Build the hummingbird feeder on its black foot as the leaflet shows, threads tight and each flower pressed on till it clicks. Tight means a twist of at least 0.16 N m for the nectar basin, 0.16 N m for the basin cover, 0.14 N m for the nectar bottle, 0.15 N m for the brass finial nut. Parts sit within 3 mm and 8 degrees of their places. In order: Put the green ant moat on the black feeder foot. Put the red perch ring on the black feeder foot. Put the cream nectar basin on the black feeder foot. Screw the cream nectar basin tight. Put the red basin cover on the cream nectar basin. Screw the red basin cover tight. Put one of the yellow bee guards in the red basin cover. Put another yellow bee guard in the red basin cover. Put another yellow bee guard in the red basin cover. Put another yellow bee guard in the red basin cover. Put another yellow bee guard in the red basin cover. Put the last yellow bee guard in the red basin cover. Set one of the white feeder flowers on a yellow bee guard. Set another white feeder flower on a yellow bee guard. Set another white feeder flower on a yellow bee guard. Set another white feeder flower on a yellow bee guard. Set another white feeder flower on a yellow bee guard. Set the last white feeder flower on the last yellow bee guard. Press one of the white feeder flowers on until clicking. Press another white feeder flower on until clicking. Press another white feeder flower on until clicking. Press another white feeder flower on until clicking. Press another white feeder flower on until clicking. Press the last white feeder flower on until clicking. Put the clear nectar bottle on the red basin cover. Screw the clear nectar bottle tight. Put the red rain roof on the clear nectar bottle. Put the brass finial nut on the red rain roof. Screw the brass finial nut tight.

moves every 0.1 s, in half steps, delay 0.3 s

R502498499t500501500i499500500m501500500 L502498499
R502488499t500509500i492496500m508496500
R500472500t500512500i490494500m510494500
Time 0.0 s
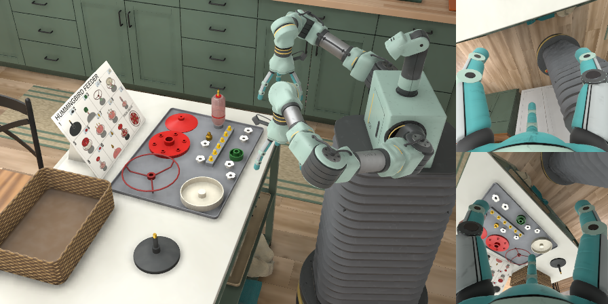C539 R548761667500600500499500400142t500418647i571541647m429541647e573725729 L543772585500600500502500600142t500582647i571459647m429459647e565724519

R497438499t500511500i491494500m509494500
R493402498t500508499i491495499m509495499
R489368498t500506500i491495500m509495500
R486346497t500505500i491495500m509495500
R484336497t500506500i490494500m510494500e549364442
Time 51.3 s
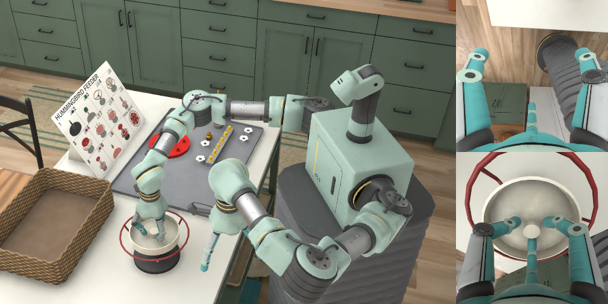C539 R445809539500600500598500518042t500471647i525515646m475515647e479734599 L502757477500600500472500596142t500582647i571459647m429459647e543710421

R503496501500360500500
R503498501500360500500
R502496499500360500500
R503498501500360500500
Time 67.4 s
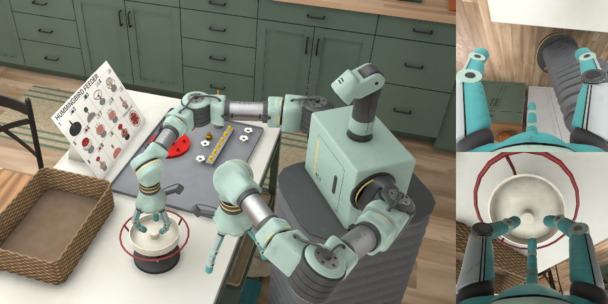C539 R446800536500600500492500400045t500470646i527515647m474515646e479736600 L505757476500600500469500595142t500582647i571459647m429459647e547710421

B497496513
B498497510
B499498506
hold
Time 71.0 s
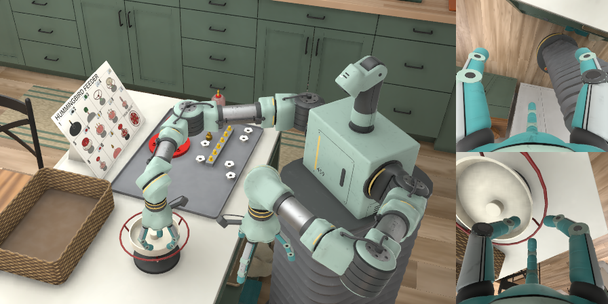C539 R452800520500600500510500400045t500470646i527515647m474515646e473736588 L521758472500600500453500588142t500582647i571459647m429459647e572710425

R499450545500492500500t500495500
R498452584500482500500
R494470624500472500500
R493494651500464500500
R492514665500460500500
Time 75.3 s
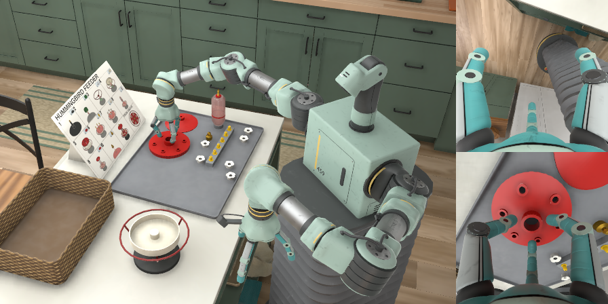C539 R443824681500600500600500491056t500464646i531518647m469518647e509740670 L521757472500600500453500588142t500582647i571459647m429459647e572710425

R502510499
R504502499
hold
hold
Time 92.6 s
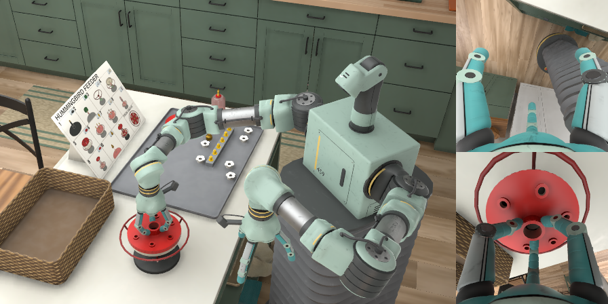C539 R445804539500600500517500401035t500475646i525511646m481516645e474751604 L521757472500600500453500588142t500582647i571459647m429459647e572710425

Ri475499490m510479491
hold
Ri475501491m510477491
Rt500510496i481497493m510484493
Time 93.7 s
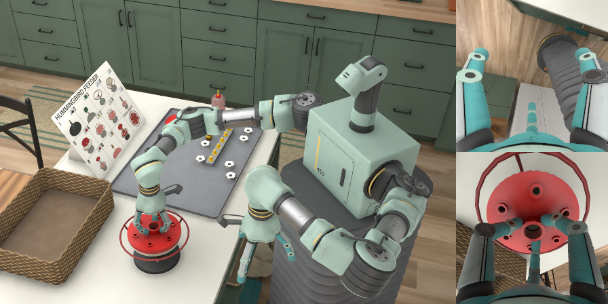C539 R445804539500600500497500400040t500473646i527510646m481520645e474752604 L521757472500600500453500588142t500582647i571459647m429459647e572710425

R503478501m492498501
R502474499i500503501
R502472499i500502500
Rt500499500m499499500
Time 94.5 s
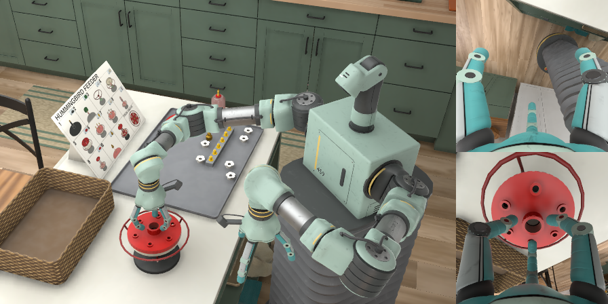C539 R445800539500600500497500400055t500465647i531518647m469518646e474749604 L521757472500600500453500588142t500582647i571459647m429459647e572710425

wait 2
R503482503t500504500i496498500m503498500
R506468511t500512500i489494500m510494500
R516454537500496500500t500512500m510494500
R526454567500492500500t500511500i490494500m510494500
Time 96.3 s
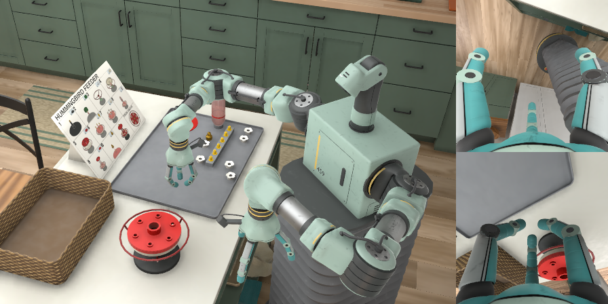C539 R464803592500600500522500403025t500479646i517510647m482511646e493747654 L521757472500600500453500588142t500582647i571459647m429459647e572710425

R552536643502480499500
R552536643502478499500i501500500
R552536643500478500500
R552536643500480500500e591440539
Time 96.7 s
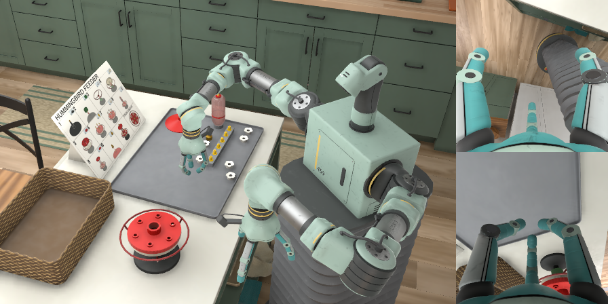C539 R472809616500600499534500406026t500479647i517510647m482511646e510739671 L521757472500600500453500588142t500582647i571459647m429459647e572710425

R551534635500480500500
R546532622500482500500
R535530590
R522528556500492500500
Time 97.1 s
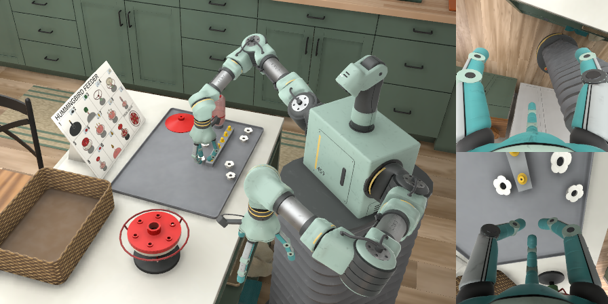C539 R480816639500600500545500411026t500479647i518510647m482511646e527728681 L521757472500600500453500588142t500582647i571459647m429459647e572710425

R511520524
R505510509
hold
hold
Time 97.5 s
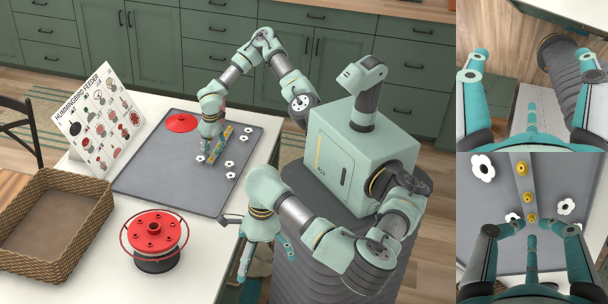C539 R486821654500600499551499414026t500479647i518510647m482511646e536722683 L521757472500600500453500588142t500582647i571459647m429459647e572710425

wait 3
R501496497
R501496496
hold
hold
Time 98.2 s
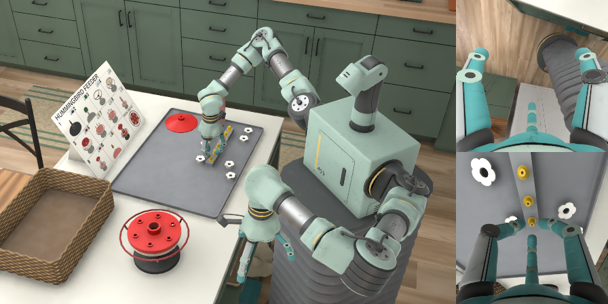C539 R486823655500600499552499414026t500479647i518510647m482511646e536722683 L521757472500600500453500588142t500582647i571459647m429459647e572710425

hold
R502502499
R502510499
R502522499
R502530499503500501500
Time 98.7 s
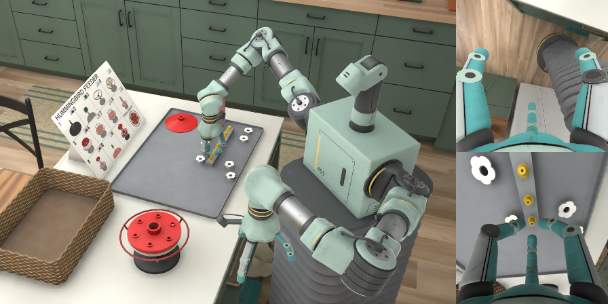C539 R486822654500600499552499414026t500479647i518510647m482511646e536723683 L521757472500600500453500588142t500582647i571459647m429459647e572710425

R503528501
R503522501
hold
R504504499
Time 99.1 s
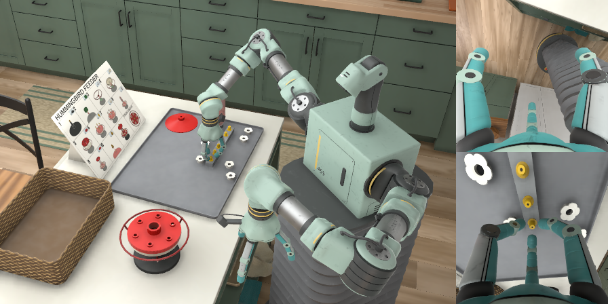C539 R486826654500600500552500414026t500479647i518510647m482511646e534724683 L521757472500600500453500588142t500582647i571459647m429459647e572710425

hold
hold
hold
Rt500505500i496498500m503498500
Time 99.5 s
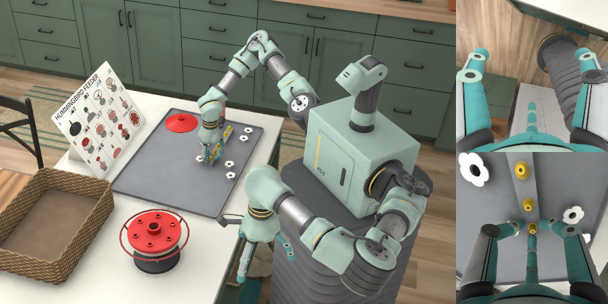C539 R486829654500600500552500414026t500479647i518510647m482511646e533725682 L521757472500600500453500588142t500582647i571459647m429459647e572710425

Ri495498500m504498500
Rt500505500i495498500m504497500
Rt500505500i495497500m504497500
Rt500505500i495497500m504497500
Rt500505500i495497500m504498500
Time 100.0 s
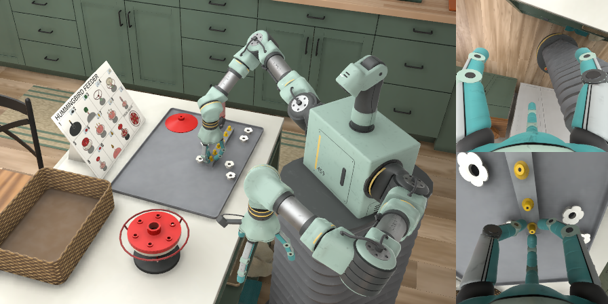C539 R486829654500600500552500414021t500482647i516509647m484510647e533725682 L521757472500600500453500588142t500582647i571459647m429459647e572710425

Rt500505500i495497500m505498500
Rt500501499i498499499m501500499
Rt500504497i494497496m505497497
Rt500507496i490494494m509495495
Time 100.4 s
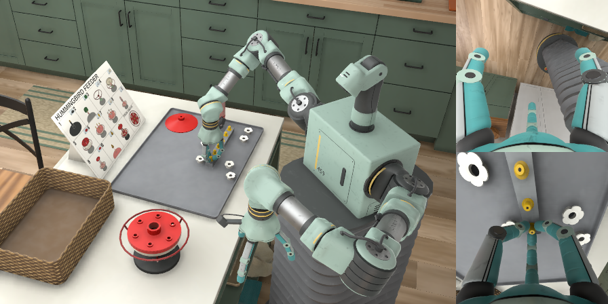C539 R486829654500600500552500414010t500488647i511506647m488507647e533725682 L521757472500600500453500588142t500582647i571459647m429459647e572710425

R502494499t500509495i488493492m512493493
R502482499t500509496i489493494
R502466499m511494494
R500440494
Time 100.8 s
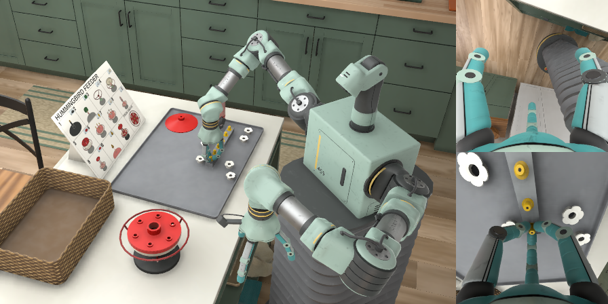C539 R486829654500600500552500414008t500489646i510506647m489506646e533725682 L521757472500600500453500588142t500582647i571459647m429459647e572710425

R496416484
R489396457
R480390428e492498496
R470404394500496500500e457524488
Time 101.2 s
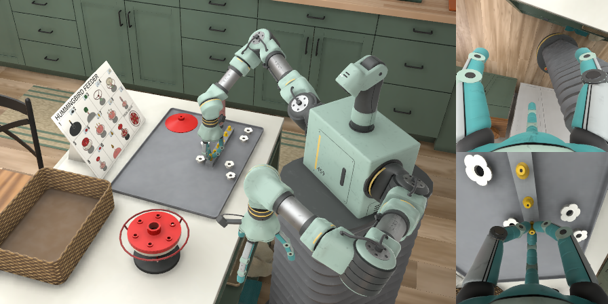C539 R486825654500600500552500414007t500489646i510506647m489506646e534723683 L521757472500600500453500588142t500582647i571459647m429459647e572710425

R462424371e426548478
R456446354500494500500
R454460349498494501500
R455468346498492501500
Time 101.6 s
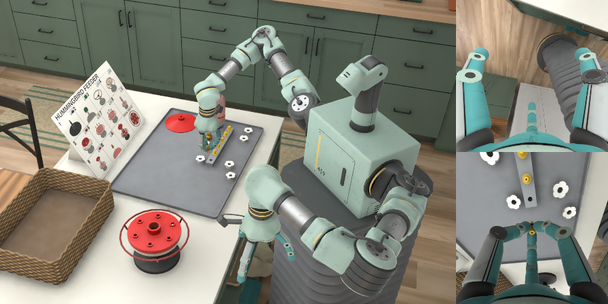C539 R482808644500600501552501415007t500489646i510506647m489506646e535722683 L521757472500600500453500588142t500582647i571459647m429459647e572710425

R457470346
R457472346500494500500e369588397
R457472346500494500500
R454470344500492500500
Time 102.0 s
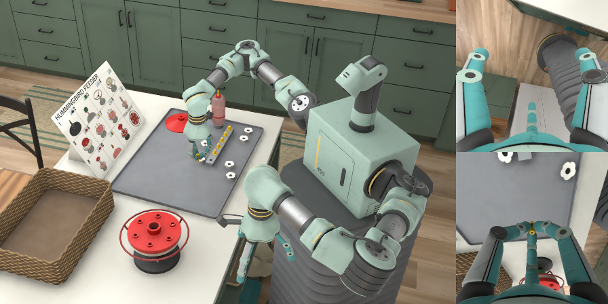C539 R474801621500600500555500417007t500489646i510506647m489506646e518734676 L521758472500600500453500588142t500582647i571459647m429459647e572710425

R454470344
R454470344500494500500
R455470346500494500500
R455470346500492500500
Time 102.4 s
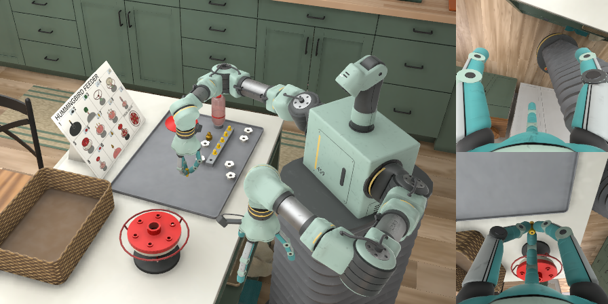C539 R466797595500600500558500419007t500489646i510506647m489506646e497746658 L521757472500600500453500588142t500582647i571459647m429459647e572710425

R455470346
R457470346501494502500e447466347
R455470346499494503500
R455474346499492503500
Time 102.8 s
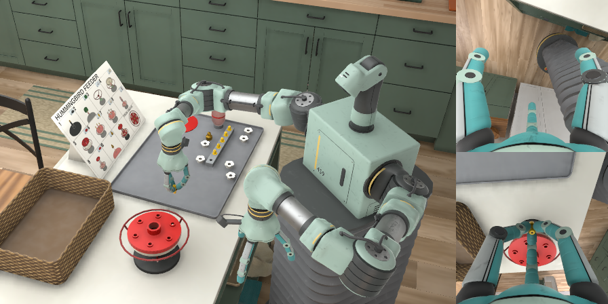C539 R458792570501600500561500421007t500489646i510506647m489506646e481748635 L521758472500600500453500588142t500582647i571459647m429459647e572710425

R456482350
R463512369501494502500
R471542396
R481558437
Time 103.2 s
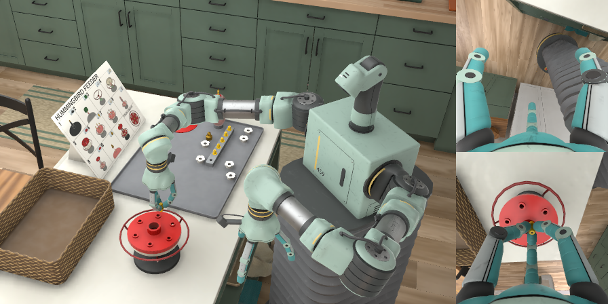C539 R450788544501600500564500423007t500489646i510506647m489506646e474743609 L521758472500600500453500588142t500582647i571459647m429459647e572710425

R491556469
R497536492
hold
hold
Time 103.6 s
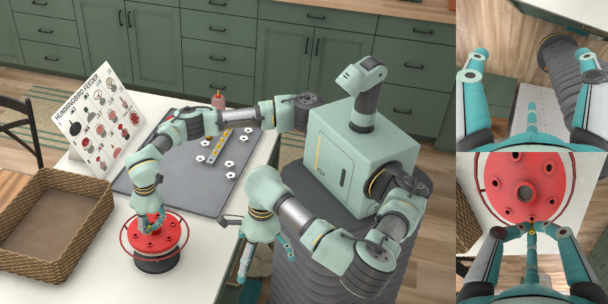C539 R444792525501600501566501425007t500489646i510506647m489506646e473743589 L521758471500600500453500588142t500582647i571459647m429459647e572710425

R503498501498500501500
R503498501
hold
R503502503
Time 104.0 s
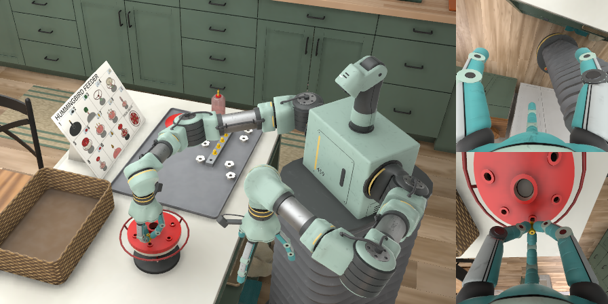C539 R444797524500600501566501425007t500489646i510506647m489506646e473746588 L521757472500600500453500588142t500582647i571459647m429459647e572710425

R503506503499500496500
R503512503
R503516503501500496500
R504520501
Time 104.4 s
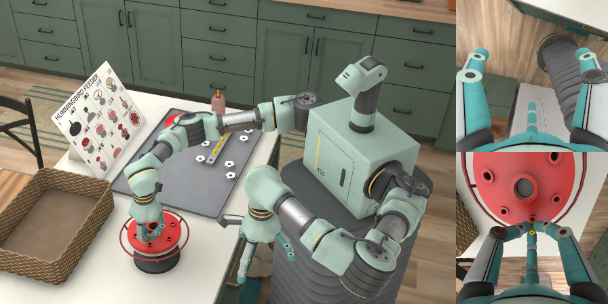C539 R444797524500600500566500425007t500489646i510506647m489506646e473747588 L521757472500600500453500588142t500582647i571459647m429459647e572710425

R503520501
R503520501
R503518501
R503514501
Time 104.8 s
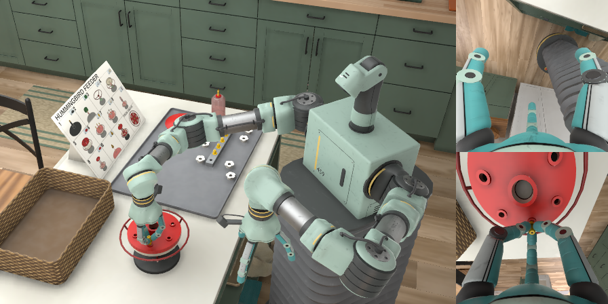C539 R444800524502600500566499425007t500489646i510506647m489506646e474748588 L521757472500600500453500588142t500582647i571459647m429459647e572710425

hold
hold
Rt500508496i488494493m510493494
hold
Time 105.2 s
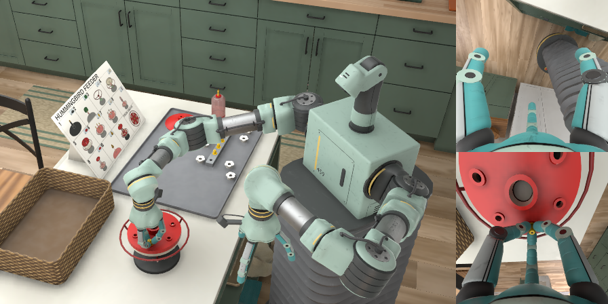C539 R444804524502600500566499425007t500489646i510506647m489506646e474750587 L521757472500600500453500588142t500582647i571459647m429459647e572710425

hold
Rt500504498i494497497m505497497
R503498503t500501500i500500501m501500500
Rt500499500i501501500m499501500
R501494502t500497500i503501500m498501500
R501482502t500496499i503502499m497502499
R504462505t500491500i508504500m493504500
R508426516t500493500m494503500
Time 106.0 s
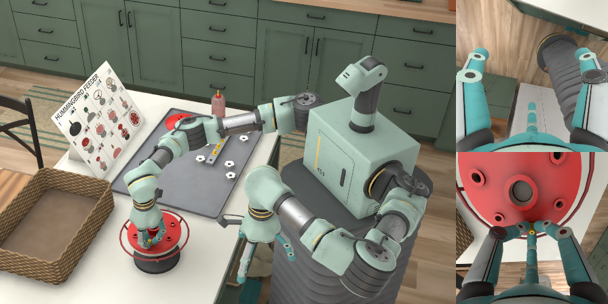C539 R444804524502600500566499425010t500488647i511506647m488507647e474750588 L521758472500600500453500588142t500582647i571459647m429459647e572710425

R514402533500498500500i505503500m496502500
R524404572500496500500m499501500
R535432609500494500500
R544472639500492500500
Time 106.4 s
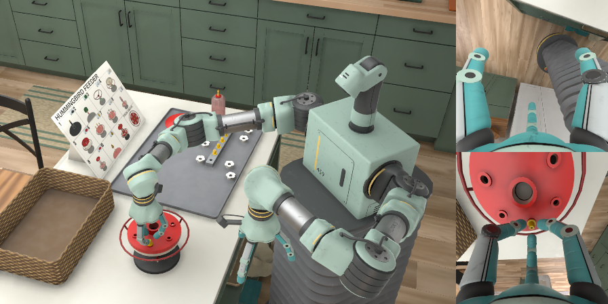C539 R444797525502600500566499425024t500480646i517510647m482510646e474747588 L521758472500600500453500588142t500582647i571459647m429459647e572710425

R550504650499490498500e519520651
R552528654499490498500e531536650
R552538654500490500500e542532651
R551540652500490500500e553528647
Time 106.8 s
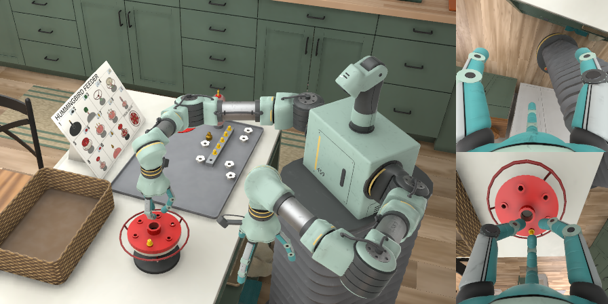C539 R450787542501600500569499427026t500479646i518510646m482510646e473740604 L521757472500600500453500588142t500582647i571459647m429459647e572710425

R553540651502490499500e563520645
R553538651502490499500e575512641
R551538652500490500500e583498634
R551540652500490500500
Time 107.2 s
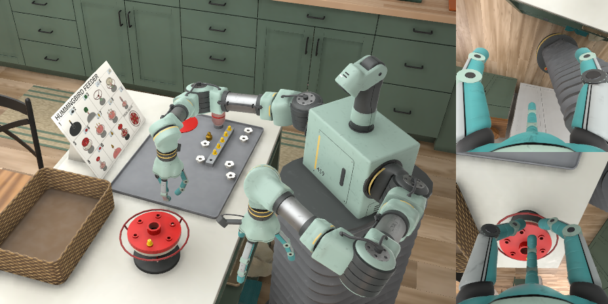C539 R458793567501600499573499431026t500479646i518510646m482511646e479745630 L521758472500600500453500588142t500582647i571459647m429459647e572710425

R552540649500490500500
R552538649500490500500
R552538649500490500500
R550538650500490500500
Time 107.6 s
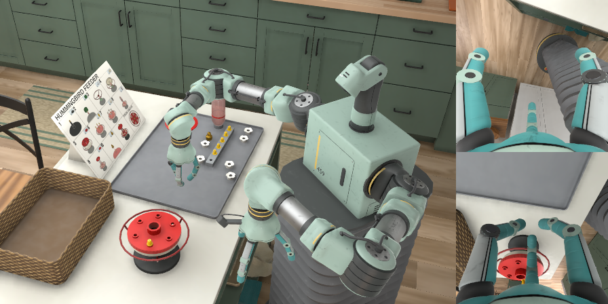C539 R466800592501600499577499436026t500479646i518510646m482511646e493746654 L521758472500600500453500588142t500582647i571459647m429459647e572710425

R550538650501490502500
R550538650501490502500
R552538649501490502500
R553538651500490500500e597438537
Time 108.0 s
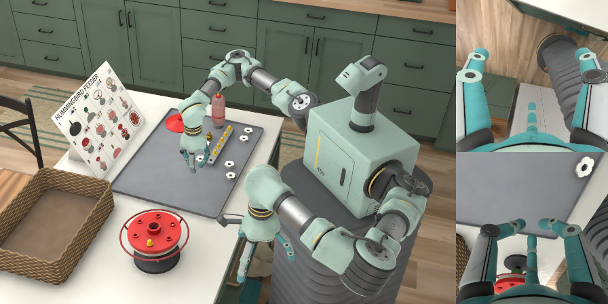C539 R474807617501600499580499440026t500479646i518510646m482511646e512738672 L521757472500600500453500588142t500582647i571459647m429459647e572710425

R550538650500492500500
R548538644501492502500
R543536631501492502500
R536534598
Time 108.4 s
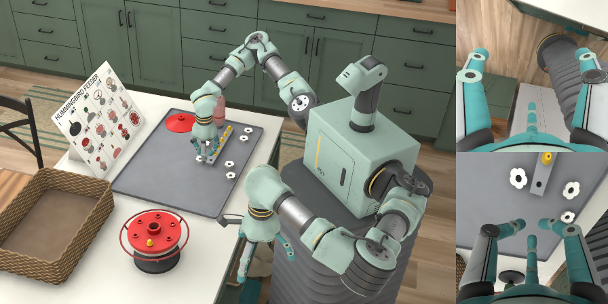C539 R482814642501600499583499445026t500479646i518510646m482511646e530726681 L521757472500600500453500588142t500582647i571459647m429459647e572710425

R522530560
R512520528
hold
hold
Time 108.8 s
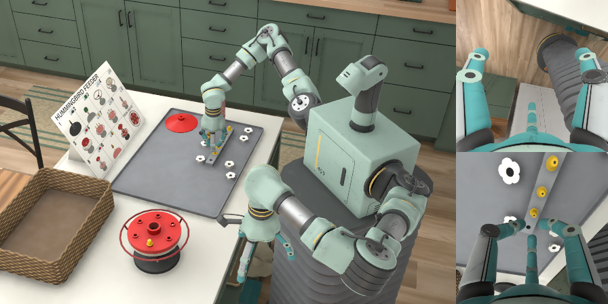C539 R489821662500600499586500448026t500479646i518510646m482511646e541720684 L521757472500600500453500588142t500582647i571459647m429459647e572710425

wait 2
R504502499500498500500
R501508497
R501520497
R501528496
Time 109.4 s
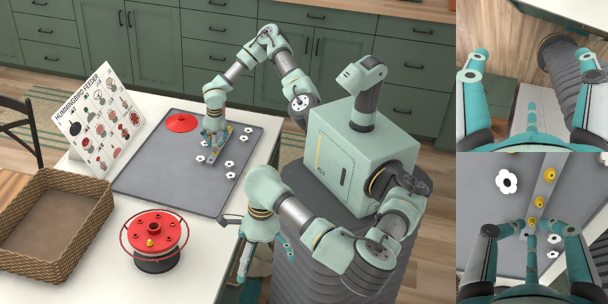C539 R489823664500600499586500448026t500479646i518510646m482511646e541720684 L521758472500600500453500588142t500582647i571459647m429459647e572710425

R503528497
R502522499
hold
hold
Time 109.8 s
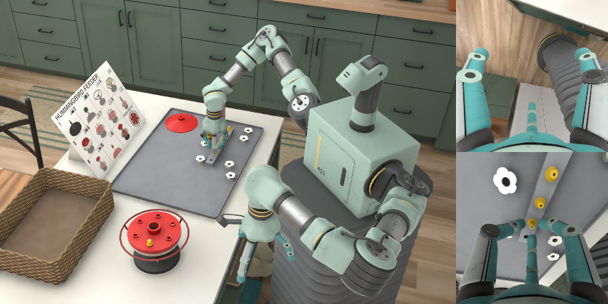C539 R489826664500600499586499449026t500479646i518510646m482511646e540721684 L521757472500600500453500588142t500582647i571459647m429459647e572710425

R504498499
hold
hold
hold
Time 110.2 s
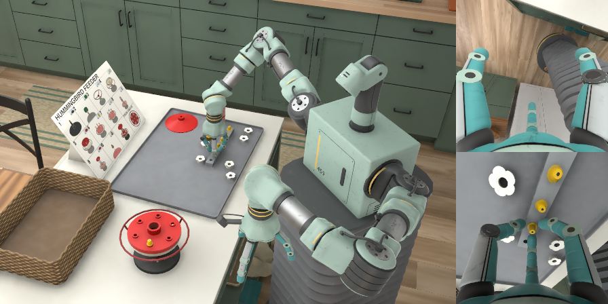C539 R489829664500600499586500449026t500479646i518510646m482511646e538722684 L521757472500600500453500588142t500582647i571459647m429459647e572710425

Rt500505500i496498500m503498500
hold
Rt500505500i496498500
Rt500505500i496497500m503498500
Rt500505500i496498500m503498500
Rt500505500i496498500m503498500
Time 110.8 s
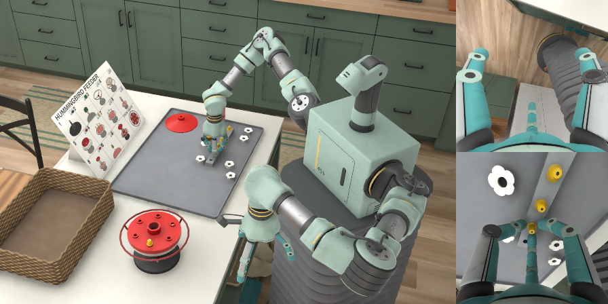C539 R489829664500600499586500449021t500483647i516509647m483509646e538722684 L521757472500600500453500588142t500582647i571459647m429459647e572710425

Rt500505500i495498500m504498500
Rt500499500i495497500
Rt500499500i500500499m504498501
Rt500504498i497498498m502499499
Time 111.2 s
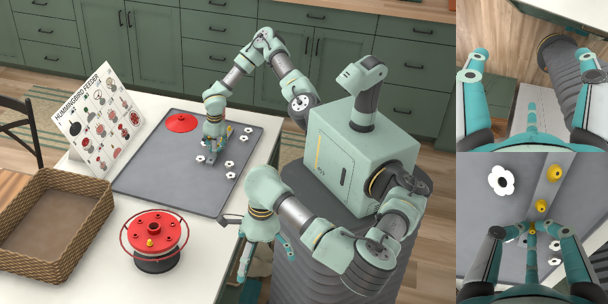C539 R489829664500600499586500449012t500488647i512507647m487507646e538722684 L521757472500600500453500588142t500582647i571459647m429459647e572710425

Rt500509497i493496496m506497497
Rt500511495i489494494m508496494
R502490499t500507497i491495496m507496496
R504476499i491494495
